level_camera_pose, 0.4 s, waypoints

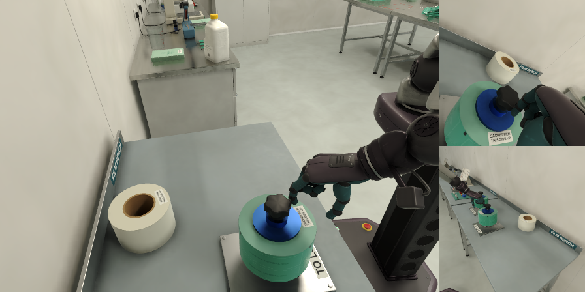R 153 426 363, -17 98 7, -91 -18 38, 39, tips 15 6 124, 13 78 125, 7 43 74, -10 40 66, -21 39 59. Base. Camera 637, -4 59 80, 100 6 0
R538606341483598507409482538039t500500500i500500500m500500500r500500500l500500500 B500500500

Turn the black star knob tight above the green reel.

R529608334484599505406483529041t500499500i504505501l499500500 B501501501
